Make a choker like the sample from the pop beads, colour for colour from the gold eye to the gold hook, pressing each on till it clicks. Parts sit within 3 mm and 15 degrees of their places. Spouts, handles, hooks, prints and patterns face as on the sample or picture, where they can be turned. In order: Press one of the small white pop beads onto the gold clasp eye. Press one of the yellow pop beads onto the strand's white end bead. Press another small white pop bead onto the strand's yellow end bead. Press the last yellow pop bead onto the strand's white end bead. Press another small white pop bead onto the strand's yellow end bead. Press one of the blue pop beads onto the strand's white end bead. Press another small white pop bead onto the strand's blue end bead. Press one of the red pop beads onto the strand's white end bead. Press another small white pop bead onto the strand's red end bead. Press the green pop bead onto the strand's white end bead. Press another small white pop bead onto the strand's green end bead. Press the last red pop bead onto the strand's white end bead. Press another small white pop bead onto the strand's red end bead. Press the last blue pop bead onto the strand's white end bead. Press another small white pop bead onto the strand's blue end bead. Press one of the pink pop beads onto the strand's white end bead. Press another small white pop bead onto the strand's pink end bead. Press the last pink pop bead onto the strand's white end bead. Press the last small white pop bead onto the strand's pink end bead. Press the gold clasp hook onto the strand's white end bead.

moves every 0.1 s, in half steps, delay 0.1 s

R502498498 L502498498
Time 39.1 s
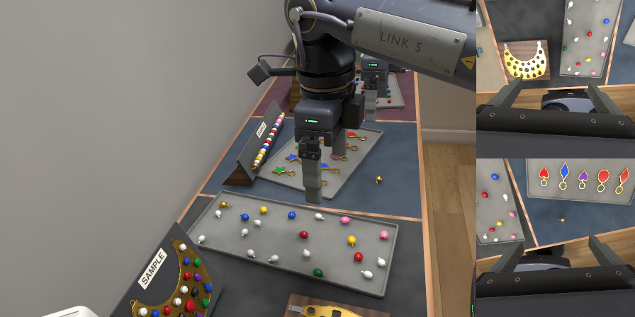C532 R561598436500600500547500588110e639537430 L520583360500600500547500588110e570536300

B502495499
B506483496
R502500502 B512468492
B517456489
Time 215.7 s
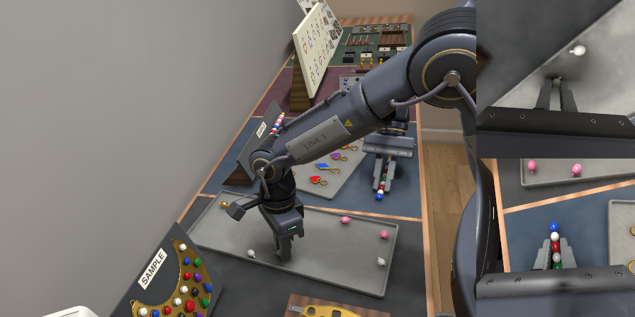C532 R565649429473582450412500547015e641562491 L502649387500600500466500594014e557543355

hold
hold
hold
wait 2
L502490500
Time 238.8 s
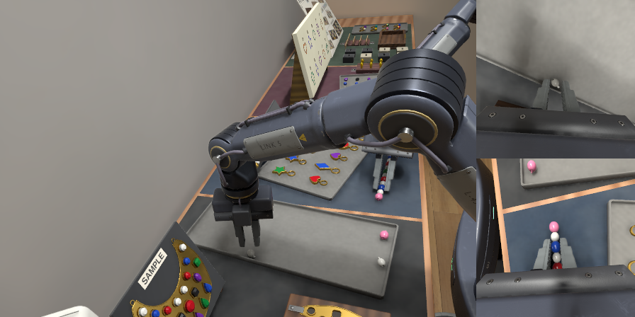C532 R565649429473582450412500547015e641562491 L486643390500600500600500492019e543551347

L502530498500498500500
L502526498
L502514498
L500506500
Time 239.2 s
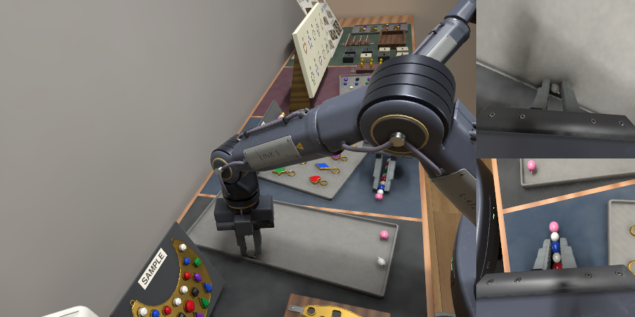C532 R565649429473582450412500547015e641562491 L486649390500600500600500493019e541553348

hold
hold
L502498498500500500497
hold
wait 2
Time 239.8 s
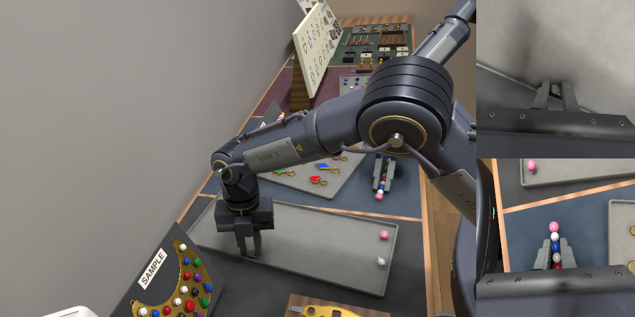C532 R565649429473582450412500547015e641562491 L486649390500600500600500493019e541553348

L502498500500500500497
hold
L502498500500500500497
hold
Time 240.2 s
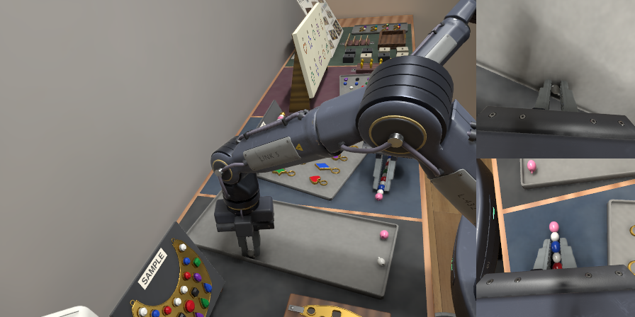C532 R565649429473582450412500547015e641562491 L486649390500600500600500493014e541553348

hold
L500498498
hold
hold
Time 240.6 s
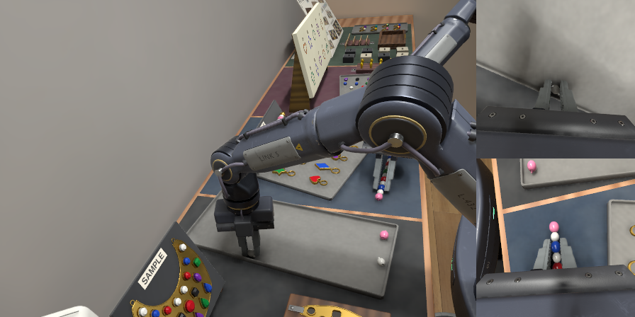C532 R565649429473582450412500547015e641562491 L486649390500600500600500493014e541553348

L502494498
L502488500
L502480502
L502472504500504500500
